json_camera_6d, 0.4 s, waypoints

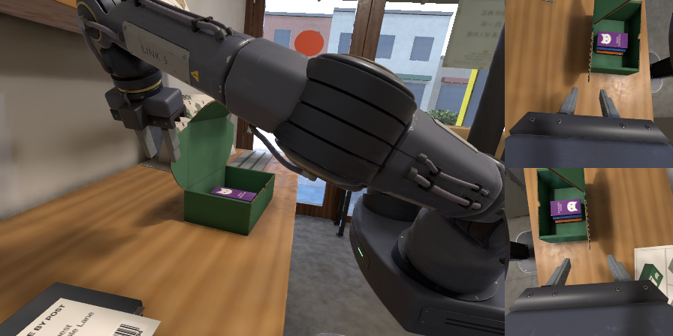R -47 -128 864, -22 96 -16, -95 -18 25, 70. L -165 -29 491, 3 75 67, 95 18 -25, 40. Base. Camera 1125, 9 -96 -28
{"right": {"position": [-0.047, -0.128, 0.864], "rotation": [-0.214, -0.203, -0.956, -0.952, -0.176, 0.251], "gripper": 0.070}, "left": {"position": [-0.165, -0.029, 0.491], "rotation": [0.303, -0.642, 0.704, 0.952, 0.178, -0.248], "gripper": 0.040}, "base": [0.000, 0.000, 0.000]}

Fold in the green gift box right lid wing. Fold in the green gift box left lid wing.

{"right": {"position": [-0.061, -0.117, 0.825], "rotation": [-0.217, -0.203, -0.955, -0.951, -0.176, 0.253], "gripper": 0.040}, "left": {"position": [-0.153, -0.039, 0.528], "rotation": [0.304, -0.636, 0.709, 0.952, 0.179, -0.248], "gripper": 0.040}, "base": [0.000, 0.000, 0.000]}
